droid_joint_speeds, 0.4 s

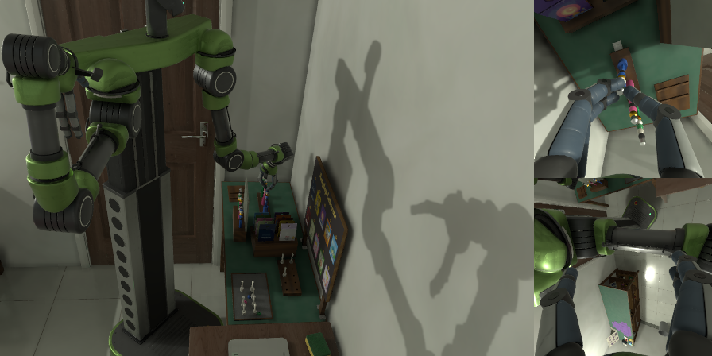R joints 58 78 109 4 108 -3, 189 -403 1703, -23 36 -90, 56 -71 -42, 126, tips 0 -75 146, 12 74 147, -12 74 147. L joints 74 7 75 -33 -102 -59, 131 604 896, 3 2 -100, -96 -28 -3, 1, tips 0 9 145, 12 -6 146, -12 -12 147. Torso joints 832. Base. Camera 1021 -940 2165, -42 71 -56, 83 55 9

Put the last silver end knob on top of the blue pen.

[0.00, 0.00, 0.00, 0.00, 0.00, 0.00, 0.00, 0.000, 0.000, 0.000, 0.000, 0.000, 0.000, 0.000, 0.000, 0.000, -0.01, 0.00, -0.02, -0.02, 0.04, -0.03, 1.00, 0.000, 0.000, 0.000, 0.000, 0.000, 0.000, 0.000, 0.000, 0.000, 0.000, 0.000, 0.000, 0.000]
